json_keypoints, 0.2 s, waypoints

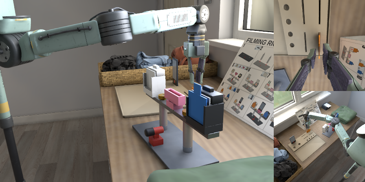R 875 3 114, 0 0 -100, 100 -3 0, 16. Base. Camera 464 -927 376, 17 94 -29, 98 -19 -5
{"arm": {"points": [875.1, 3.0, 234.0, 857.3, 3.9, 113.9, 893.4, 2.7, 114.0]}, "base": [0.0, 0.0, 0.000]}

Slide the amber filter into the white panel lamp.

{"arm": {"points": [875.0, 2.8, 218.3, 857.4, 3.8, 98.3, 893.3, 2.6, 98.4]}, "base": [0.1, -0.1, 0.000]}
